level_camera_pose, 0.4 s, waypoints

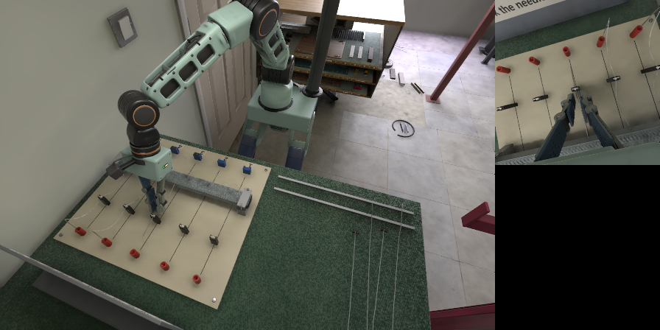R -262 584 326, -10 96 -27, -94 -1 35, 13. Base. Camera 644, -2 78 62, 100 2 0
R434646331490596473406499535013 B500500500

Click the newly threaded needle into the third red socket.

R434639331485591461406500535013
